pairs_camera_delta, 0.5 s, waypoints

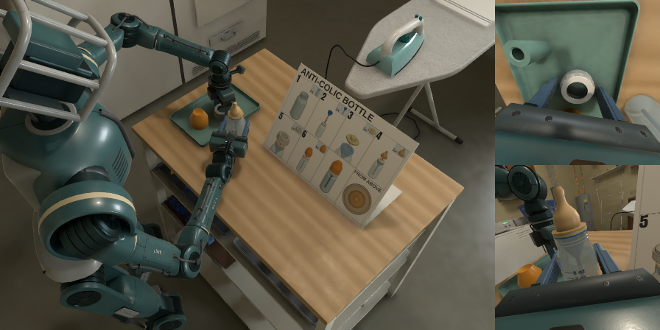R -34 -136 1475, 24 -77 59, 97 19 -15, 60. L -86 -190 1607, -1 60 80, 48 70 -52, 74. Base. Camera 1185, 0 -61 -80

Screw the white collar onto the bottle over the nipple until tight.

R: position x=+0 y=+0 z=+0 grip=-10 | L: position x=+0 y=+1 z=+2 rotation rx=+0.1 ry=-0.3 rz=-0.4 grip=-28 | base forward=+0 left=+0 turn_left=+0.0
